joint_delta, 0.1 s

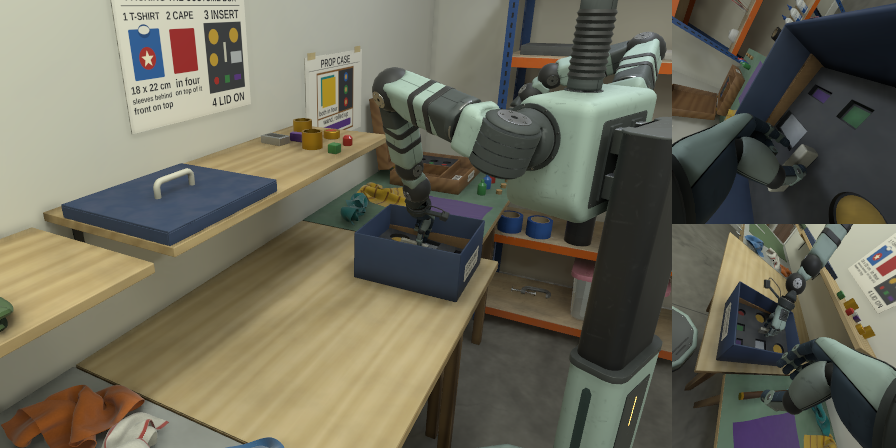R joints 160 64 10 118 32 -33 -108, 400 -280 282, 0 0 -100, 31 95 0, 35, tips 12 15 104, 17 63 106, 3 63 105, -11 64 102. L joints 107 -1 27 102 -2 15 -65, 440 -20 88, 6 9 -99, -39 92 6, 19, tips 13 -17 104, 13 -61 105, 5 -36 63, -8 -34 56. Torso joints 839. Base. Camera -429 994 693, 72 -58 -39, -63 -78 0

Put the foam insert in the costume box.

Rt500500500i500500500m500500500r500500500 L490499496491496501496501t500501500i499500500m500500500r500500500 B500500500
